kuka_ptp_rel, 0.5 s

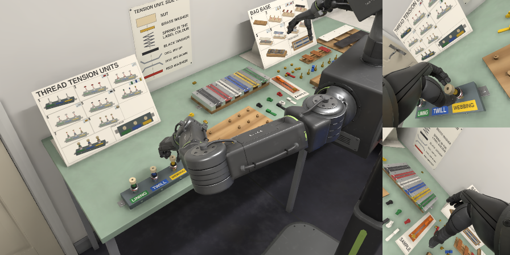R joints 34 91 -20 126 -103 71 -142, 441 -358 291, 0 0 -100, 100 0 0, 81, tips 13 -10 103, 18 89 104, 3 90 105, -11 90 102, -24 88 86. L joints 88 74 -114 115 38 -50 76, 489 345 84, 0 0 -100, -98 -19 0, 31, tips 12 -18 105, 20 -60 105, 6 -61 106, -8 -34 55, -18 -33 50. Torso joints 779. Base. Camera -157 873 933, 54 -53 -65, -72 -69 -4

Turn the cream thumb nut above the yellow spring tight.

R: PTP_REL {A1 -0.01, A2 -0.09, A3 -0.01, A4 -0.10, A5 -0.03, A6 0.03, A7 -0.08}
L: PTP_REL {A1 0.09, A2 -3.92, A3 1.09, A4 -8.92, A5 5.49, A6 3.67, A7 -5.31}
L: GRIP(30.3)
